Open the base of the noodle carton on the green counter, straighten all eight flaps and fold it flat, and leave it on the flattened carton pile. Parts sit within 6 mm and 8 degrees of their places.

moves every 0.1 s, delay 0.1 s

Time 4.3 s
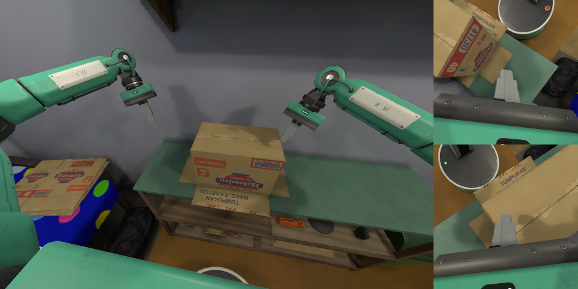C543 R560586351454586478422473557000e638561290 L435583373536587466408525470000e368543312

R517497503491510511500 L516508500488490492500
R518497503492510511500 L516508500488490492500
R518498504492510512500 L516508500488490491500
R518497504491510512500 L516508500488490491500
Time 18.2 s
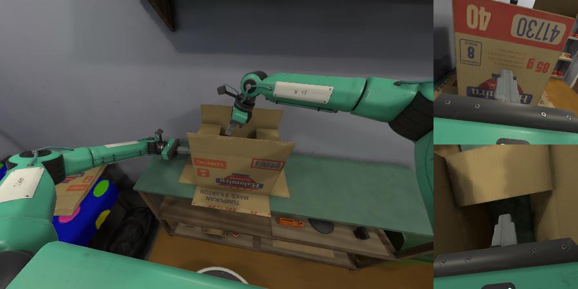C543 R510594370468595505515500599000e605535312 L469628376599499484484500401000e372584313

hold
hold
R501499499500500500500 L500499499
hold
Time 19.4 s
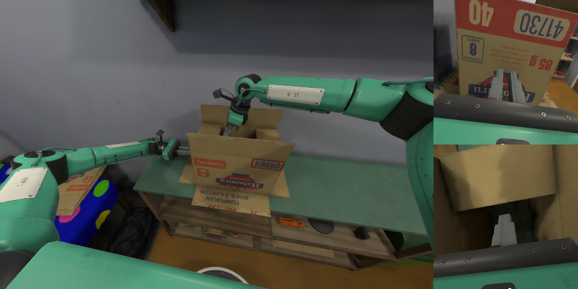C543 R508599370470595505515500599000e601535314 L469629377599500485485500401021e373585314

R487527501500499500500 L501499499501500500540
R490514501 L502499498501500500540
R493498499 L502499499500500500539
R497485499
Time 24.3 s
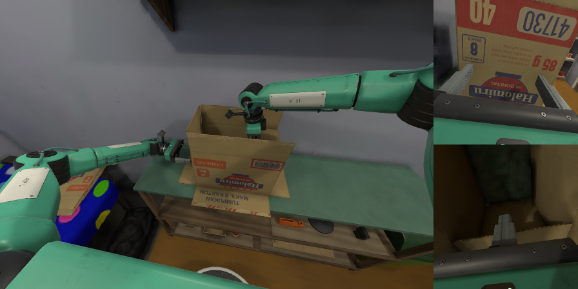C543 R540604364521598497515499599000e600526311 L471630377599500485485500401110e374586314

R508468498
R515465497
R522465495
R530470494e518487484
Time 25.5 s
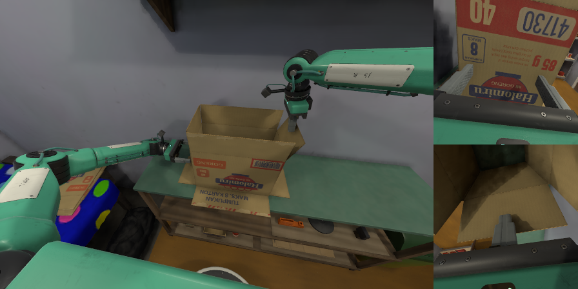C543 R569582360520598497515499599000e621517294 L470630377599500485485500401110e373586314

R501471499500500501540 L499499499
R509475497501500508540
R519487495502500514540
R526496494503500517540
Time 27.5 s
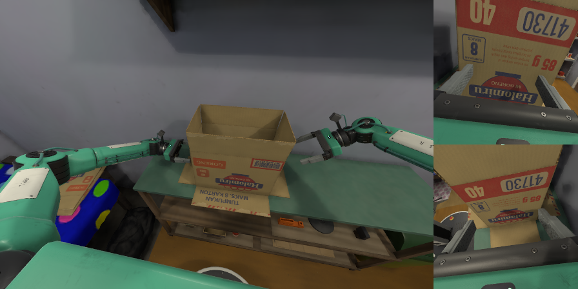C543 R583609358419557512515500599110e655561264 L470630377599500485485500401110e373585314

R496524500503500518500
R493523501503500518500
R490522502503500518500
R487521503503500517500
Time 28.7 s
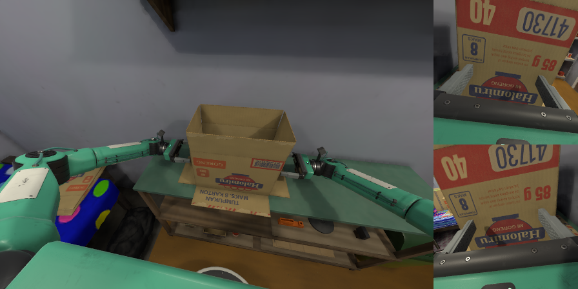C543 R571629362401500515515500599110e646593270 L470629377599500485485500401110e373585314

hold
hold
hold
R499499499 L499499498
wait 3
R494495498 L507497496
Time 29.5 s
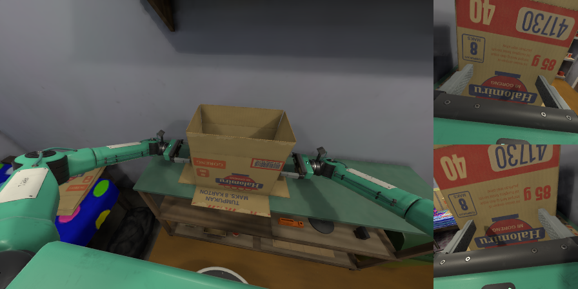C543 R571629362401500515515500599110e646593270 L470629377599500485485500401110e373585314

R489491497 L514496494
R488492498 L515496494
R489496499 L512498496
R491499500 L509499497
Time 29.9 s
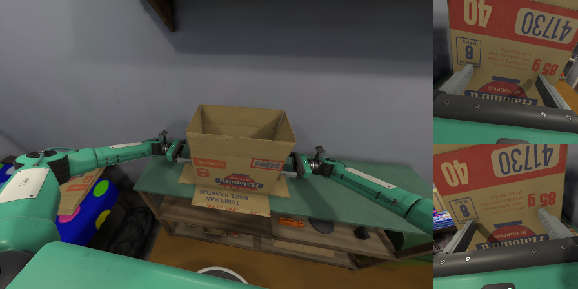C543 R567627361401500515515500599110e646592270 L474628375599500485485500401110e373586315

R493497501499500501500 L506497499499500500500
R494485503493500502500 L506485501493500501500e503490506
R495471505486500502500 L506471503486500502500
R495466502482500503500 L506465501483500503500
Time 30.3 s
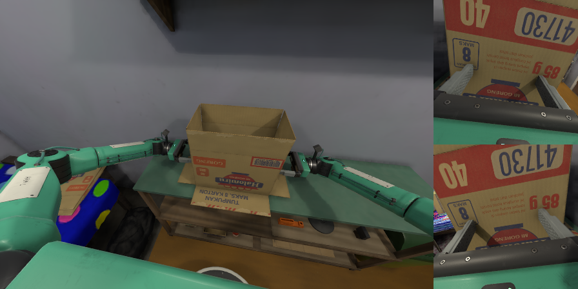C543 R566625362401500515515505599110e646591270 L476626376599500485485495401110e374584315

R494468498482500503500 L505467496482500503500
R493471494482500503500e505482501 L504471493482500502500
R493474491482500503500e506482498 L504474490482500502500
R492477484482500503500e508485491 L503476482482500503500
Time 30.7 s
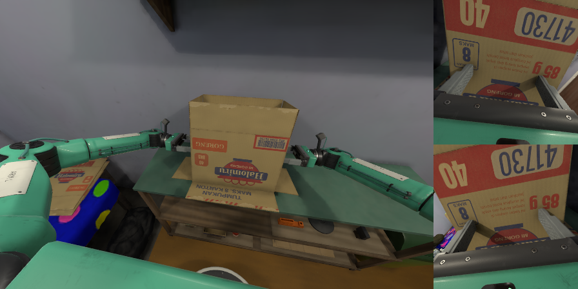C543 R566612362401500515515532594110e649583270 L476614376599500485486468406110e371576315

R490479475482500503500e510486485 L501478474482500503500
R489481469482500503500e511486481 L500480468482500502500
R489484466482500503500e510487481 L500484464482500502500
R489488466482500503500 L500487465482500503500
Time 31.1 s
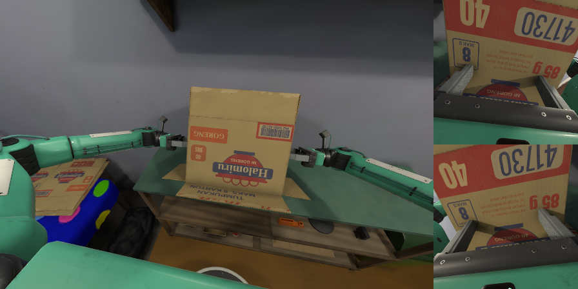C543 R564604353401500516513557581110e654576262 L474605366599500485488443418110e364569309

R489491468482499503500 L500491467482501503500
R490496472482499503500 L500495471482500503500
R491500477482499503500 L501499476482500503500e494495492
R491503482482500503500 L502503481482500503500e497496496
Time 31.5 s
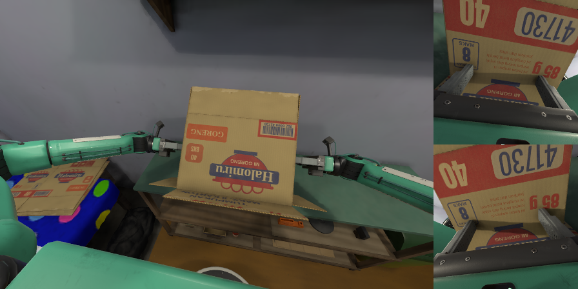C543 R562600340401500516510577563110e658572253 L473602354599500485490423437110e357566301

R492506485482500503500 L502506484482500503500e499496499
R492509486482499503500 L502509485482500503500
R493511487484499503500 L503511486483500503500
R494520492489500502500 L504520491489500502500
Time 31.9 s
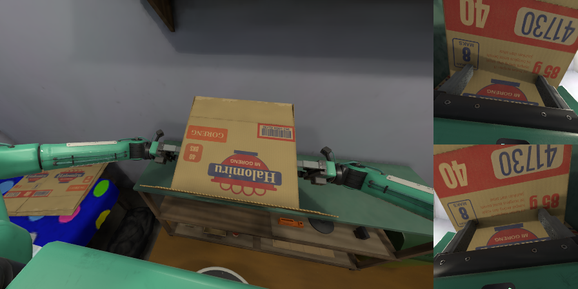C543 R561603333401500516506592540110e659571249 L472605347599500485494408460110e355564298

R494527499495500501500 L505527498495500501500
R496523510502499500500e494510518 L507522509501501500500
R497512519507499499500e492507524 L508512517507500499500
R498504524509499498500 L509504522509500498500
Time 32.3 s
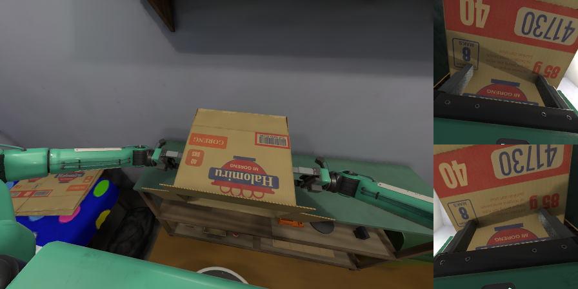C543 R561613333401500516505595531110e658574252 L472614347599500485495405469110e358568302

R498501525509499499500 L509501524509500498500
R499503526508500499500 L510503525509500499500
R499509525507500499500 L510508524507500499500e519508520
R497517519506500499500 L509516518506500499500e519509519
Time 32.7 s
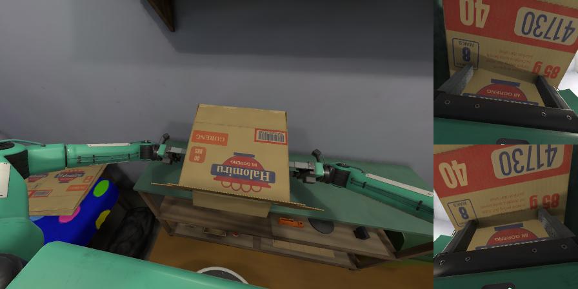C543 R563615344401500516507590543110e655577260 L473617358599500484493410457110e363571308

R496520512505500499500 L507521510505499499500
R495514505 L506514503503499499500
R494504501500499500500 L505504500501500500500
R494504501494499501500 L505503501494500501500
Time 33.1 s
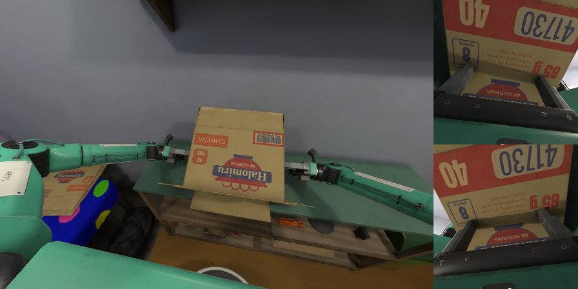C543 R564623350401500516508587549110e652582265 L474625364599500485492413451110e368575312

R495509504487500503500 L506508504487500502500
R496513508484500503500 L507511506484500503500
R496514509483499503500 L507512507483500503500
R495515509483499503500e489504519 L507514508483500502500
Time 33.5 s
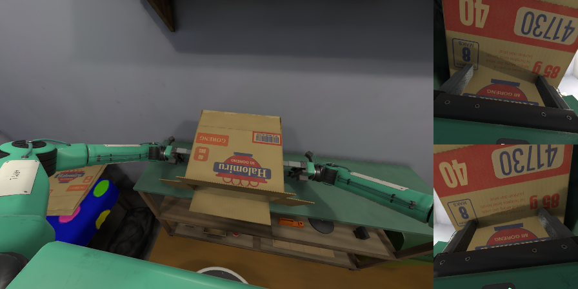C543 R565627353401500516505594534110e650583268 L475628367599500485495406466110e371576315

R496516510483500503500e488504520 L507515509484500502500
R496517511483500503500 L508517510484500502500
R496517511485499502500 L508516510485500502500
R495510507491499501500 L507509506491500501500
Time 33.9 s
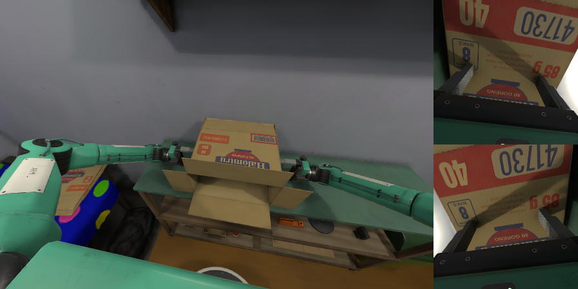C543 R565634357401500516501600508110e646585274 L475636371599500485499400491110e377579320

R495503502 L505502501497500500500
R500500498500500500500 L499499499e504499503
R509501497 L490499500e500498500
R524501494 L475499503e495498497
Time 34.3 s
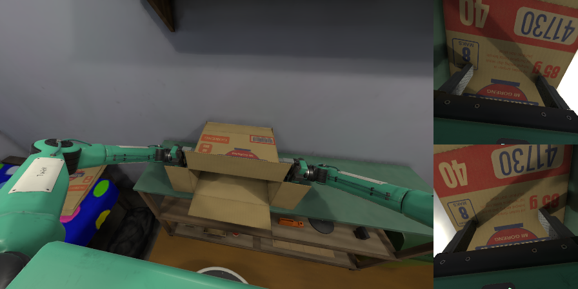C543 R566637359401500515500600500110e645586277 L475639373599500485500400500110e380580322

R534499489 L464499501
R530499477 L464499489
R521499467 L469499475
R511499460e515492472 L477498465
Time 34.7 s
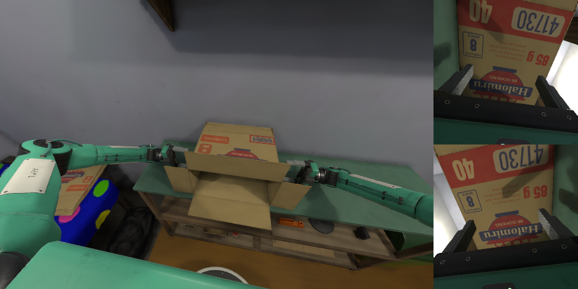C543 R577637354401500516500600500110e648584270 L463639372599500485500400500110e374578317

R505498458e514491472 L482499462
R502499458e512492473 L484499462
R501500461 L486499464
R501499475 L491499477
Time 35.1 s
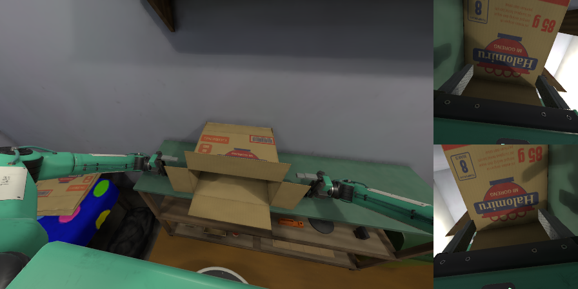C543 R581637337401500516500600500110e655580257 L454639357599500485500400500110e363576307

L497500491
hold
hold
hold
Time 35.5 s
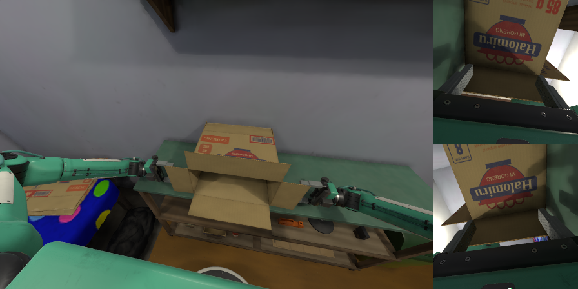C543 R581637331401500516500600500110e657579253 L452639351599500485500400500110e360575303

hold
R500499498
L499499499
hold
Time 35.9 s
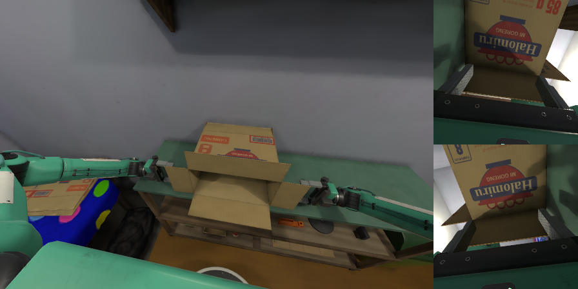C543 R581637331401500515500600500110e657579253 L452639351599500485500400500110e360575303

R499499499
hold
hold
R498498488 L499499490500501500500
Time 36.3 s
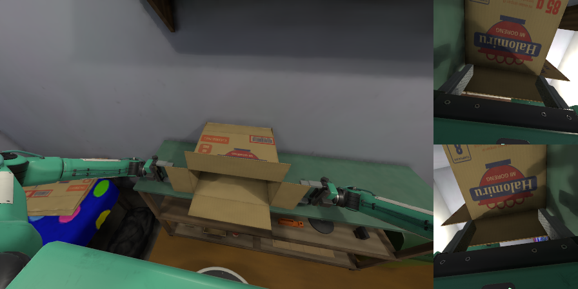C543 R581637331401500515500600500110e657579253 L452639351599500485500400500110e360575303

R495497476500501501500 L497498481
R492497469 L497498473e491494489
R489497469 L499498469
R486499472 L503499469
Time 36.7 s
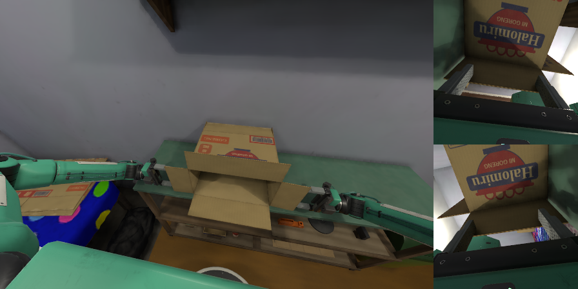C543 R579637322401499516499600500110e659578246 L451638344599500484500400500110e357573299

R483500476 L508500471
R480500480 L513499474
R477500482 L516499476500501501500
R474499486e499501504 L519499478
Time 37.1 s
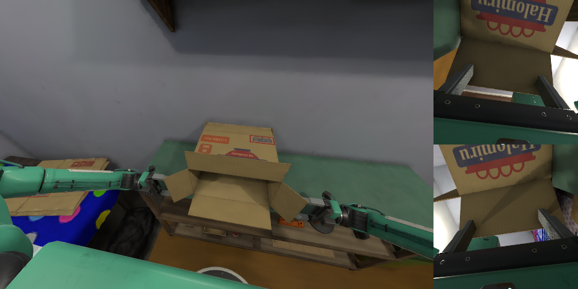C543 R572637312401499517499600500110e660577241 L455638332599499484499400500110e354573294

R472499490 L522499481500500500500
R473499491 L522499482
R474500489 L521499481
R474499491 L521498482e505502508
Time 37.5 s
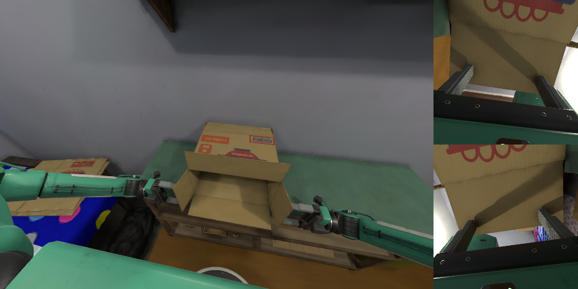C543 R560637307401499516499600500110e660579242 L464638323599500484500400500110e354574294

R476499494 L521499486e506504509
R485499497 L513499493e505505506
R498500498500500499460 L502500497
R520500496499500496460 L487500501501500504500
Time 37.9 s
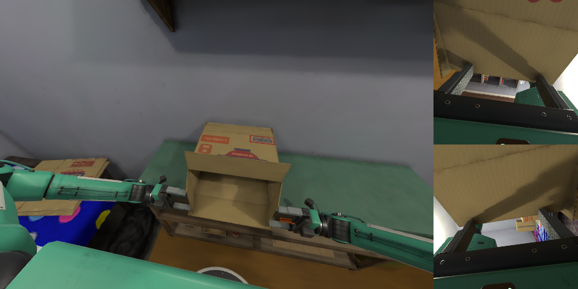C543 R551636305401499516499600500110e659581245 L472638318599500484500400500110e356576297

R538496496499500493460 L474500504501500507500
R537484503499500492460 L470499507502500508500
R527471514498500491460 L472498511502500509500
R515464522498500491463 L479495519501501509500e493490489
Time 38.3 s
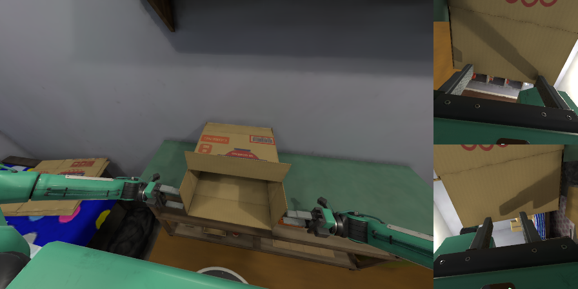C543 R563634305402508516508600499036e661574237 L463638320598508484508400499110e351571291

R508461525499500492500 L486491524501501508500
R505460525499500492500 L494488526502500508500
R504460525499500492500e501484506 L499486527502500508500
R504459525499500492500e500484511 L502486527502500509500
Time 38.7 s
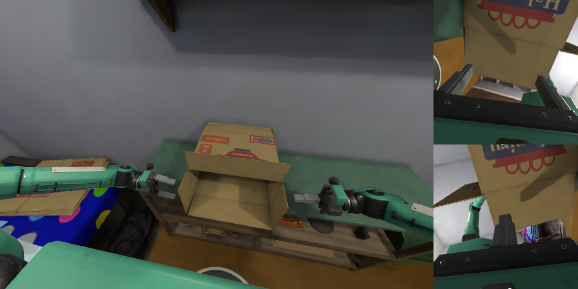C543 R568618315404522516521598496000e663566234 L456635330596521484521402497110e350567288

R504459525498500492500 L504487527502500509500
R500460524498500491500 L504487527501500508500
R493463523499500491500 L504486526501500508500
R479472519499500492500 L504486526502500508500
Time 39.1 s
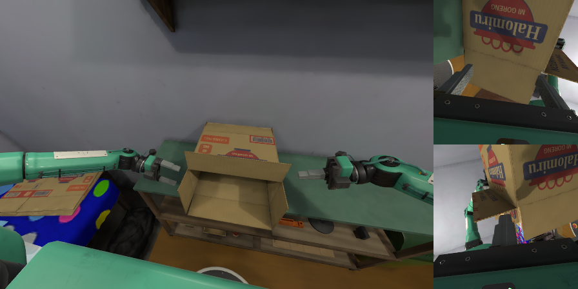C543 R569600326407534515534594494000e662560238 L457629342593534484534406495110e352562293

R464482513499500492500 L504486527502500508500e512484517
R456492507499500492500e490480538 L503486527502500509500
R456497500499500492500 L503486527502500509500
R469499482 L504486526502500508500
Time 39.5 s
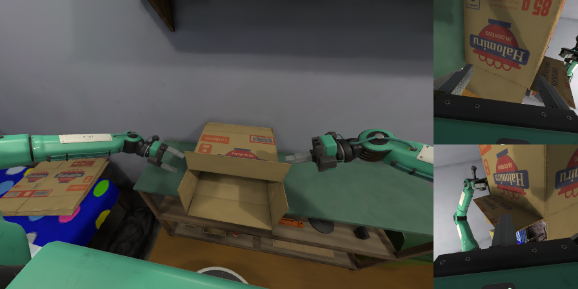C543 R555592333412546514545589492000e659552252 L459623354587546485546411493110e356555300

R485499465 L506486525502500508500e513492516
R495501462 L509484524502500509500e515494518
R497505468 L512485522502499509500e518489520
R496510475 L518487517502499508500e521483521
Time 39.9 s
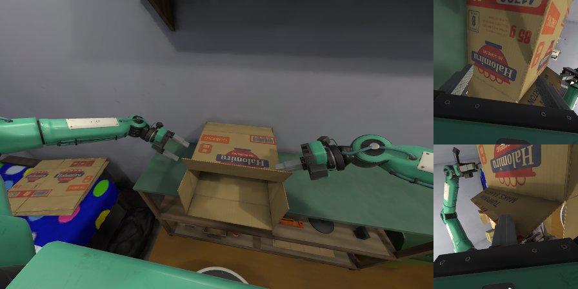C543 R546592322414550514549587492000e659549251 L461617366581557486557418491110e362551307

R496514478499500500500 L523490510501500508500e522482520
R497516479 L527491502501500509500e522481518
R497519481 L526493496502500508500e521480515
R498522484 L516496495502500505500
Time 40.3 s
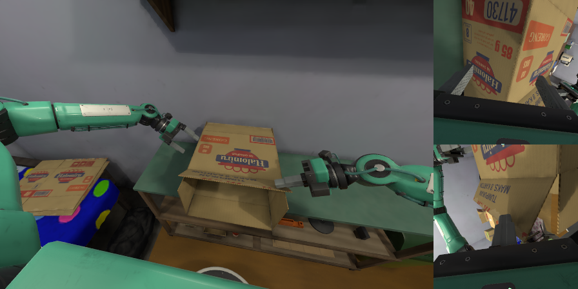C543 R545598312414550514549587491000e661552245 L470613371573568487567426490110e371543314

R498523487 L505498498
R498525492
R498524495
R499515497
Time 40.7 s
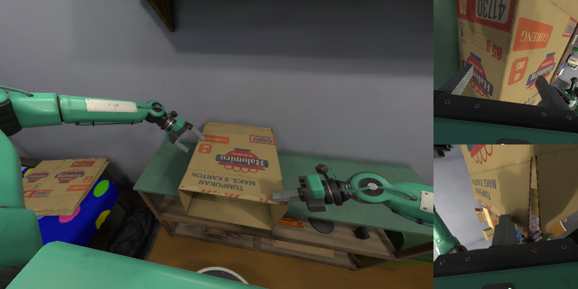C543 R544609307414550514549587491000e661555244 L474612371569571488570430488110e374539317

R500501498
R503482499
R507467498
R519468495
